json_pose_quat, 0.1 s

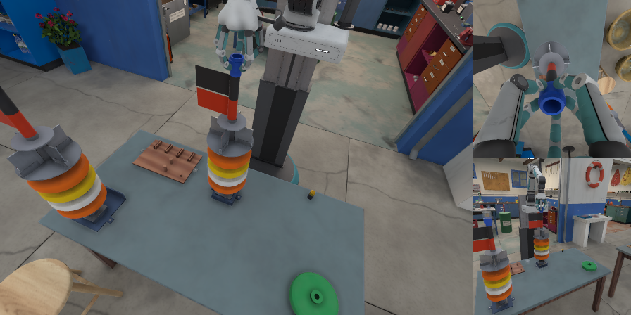R 590 -75 643, 1 -1 -100, 47 -88 1, 38, tips 0 -27 146, 23 -15 145, 16 21 145, -9 26 145, -27 -4 146. Base. Camera 1147 122 913, -65 -19 -74, -37 93 8
{"arm": {"position": [0.590, -0.075, 0.643], "rotation": [0.006, 0.970, 0.245, 0.002], "gripper": 0.038, "thumb": [0.000, -0.027, 0.146], "index": [0.023, -0.015, 0.145], "middle": [0.016, 0.021, 0.145], "ring": [-0.009, 0.026, 0.145], "little": [-0.027, -0.004, 0.146]}, "base": [0.000, 0.000, 0.000]}

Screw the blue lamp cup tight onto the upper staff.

{"arm": {"position": [0.590, -0.075, 0.646], "rotation": [0.006, 0.971, 0.239, 0.002], "thumb": [0.000, -0.028, 0.146], "index": [0.023, -0.013, 0.145], "middle": [0.015, 0.022, 0.145], "ring": [-0.011, 0.025, 0.145], "little": [-0.026, -0.005, 0.145]}}
